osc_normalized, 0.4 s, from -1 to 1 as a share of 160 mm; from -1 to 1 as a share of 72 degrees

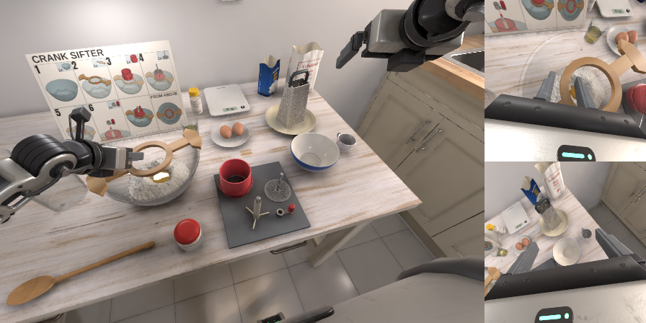R 432 -376 342, 65 -27 -71, -38 -93 0, 110. L 539 168 120, 63 -29 -72, -41 -91 1, 38. Base. Head -16 50. Camera 114 -21 519, 62 -17 -76, -27 -96 0

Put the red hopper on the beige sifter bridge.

[0.000, 0.000, 0.000, 0.000, 0.000, 0.000, -1.00, -0.018, -0.038, 0.171, 0.002, 0.007, -0.007, 0.31, 0.000, 0.000, 0.000, 0.000, 0.000]
